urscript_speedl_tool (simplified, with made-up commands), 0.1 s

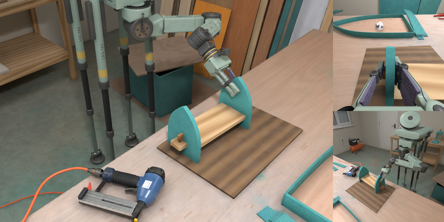R 261 730 1130, 56 54 -62, -74 0 -67, 22. Base. Camera 884, 0 59 80, 100 0 0

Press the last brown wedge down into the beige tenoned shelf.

speedl(in_tool([-0.017, 0.003, 0.009, 0.00, 0.00, 0.00]), a=5)
rq_move(209)
set_base([0.000, 0.000, 0.00])
